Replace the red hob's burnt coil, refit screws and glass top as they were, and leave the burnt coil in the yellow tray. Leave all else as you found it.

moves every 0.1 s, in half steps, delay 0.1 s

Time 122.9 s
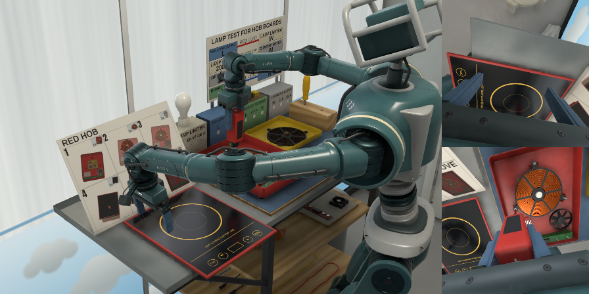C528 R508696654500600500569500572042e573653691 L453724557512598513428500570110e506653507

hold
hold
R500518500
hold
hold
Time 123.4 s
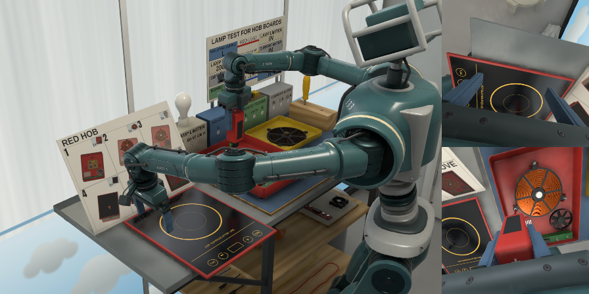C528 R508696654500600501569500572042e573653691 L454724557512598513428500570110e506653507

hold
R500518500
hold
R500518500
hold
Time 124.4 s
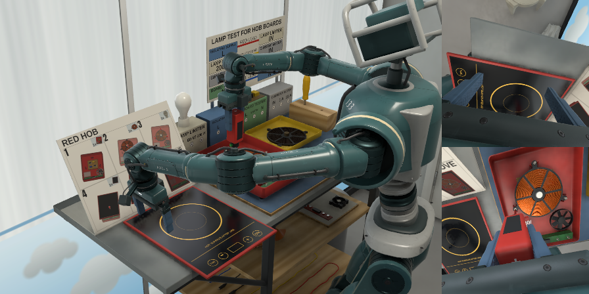C528 R508697654500600501569500572042e573653691 L453724557512598513428500570110e506653507

hold
hold
R500518500
hold
R500518500
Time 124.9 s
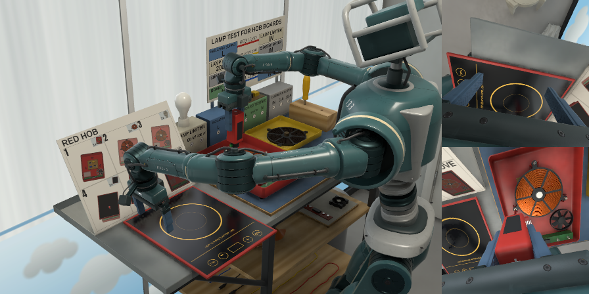C528 R508697654500600501569500572042e573653691 L453724557512598513428500570110e506653507

hold
R500518500
hold
R500518502
hold
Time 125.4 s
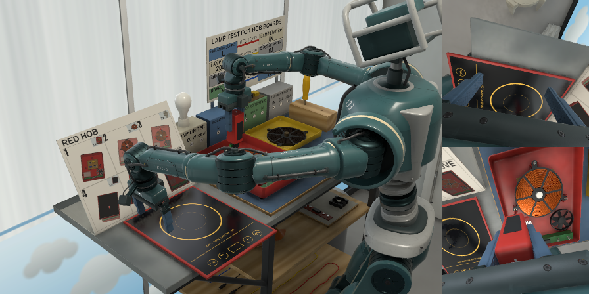C528 R508697654500600501569500572042e573653691 L453724557512598513428500570110e506653507

R500518500
R500518500
hold
hold
hold
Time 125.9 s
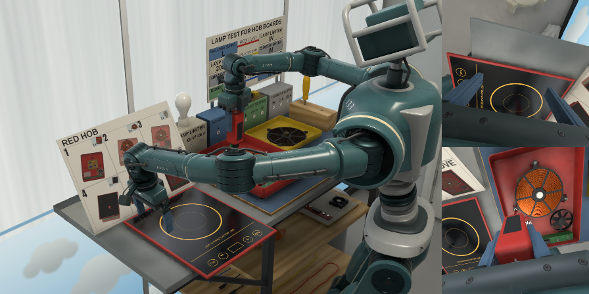C528 R508697654500600501569500573042e573654691 L453724557512598513428500570110e506653507

hold
hold
hold
hold
hold
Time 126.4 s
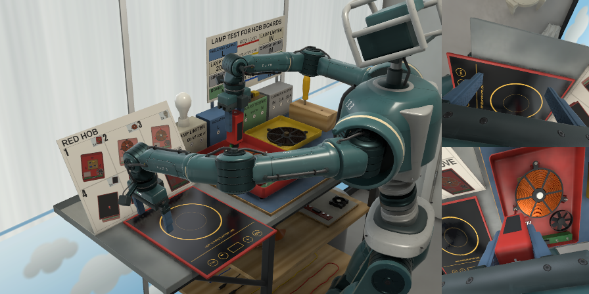C528 R508697654500600501568500573042e573654691 L453724557512598513428500570110e506653507

R500508502500500500500
R500502502500496498500
R500500502500492498500
R500498500500490500500
R502494500500492500500
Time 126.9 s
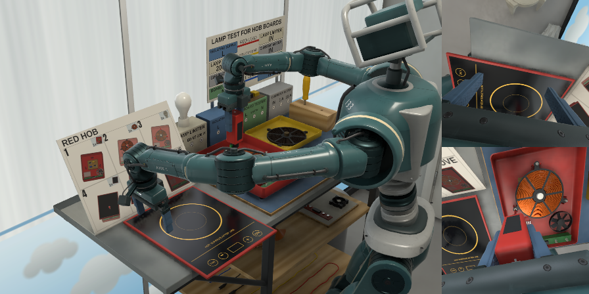C528 R508697654500600500565500576042e573654691 L453724557512598513428500570110e506653507

R500486500
R500470500
R502460500
R515462513
R532472532500502500500
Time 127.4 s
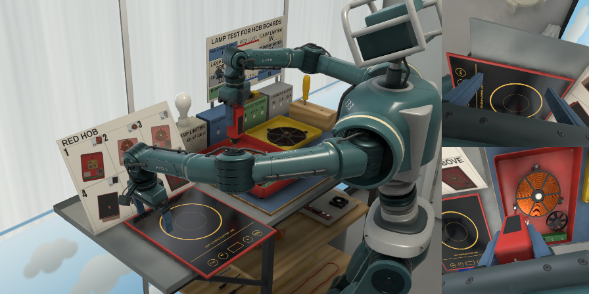C528 R510691655500600500563499577042e574650691 L453724557512598513428500570110e506653507

R551482553500504500500
R568492568500506500500
R576498574500506500500
R576498572498506498500
R572498570498506498500
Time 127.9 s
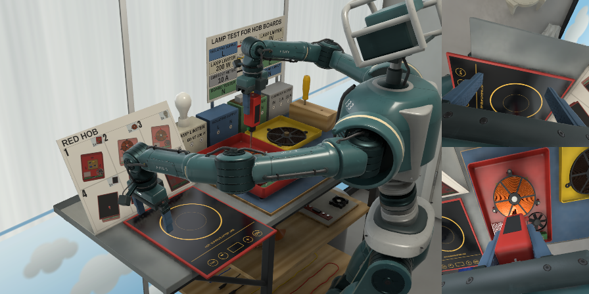C528 R527688673500600500567500574042e592651705 L453724557512598513428500570110e506653507

R566500566500506498500
R549510549
R530516530500502500500
R513512513500502500500
hold
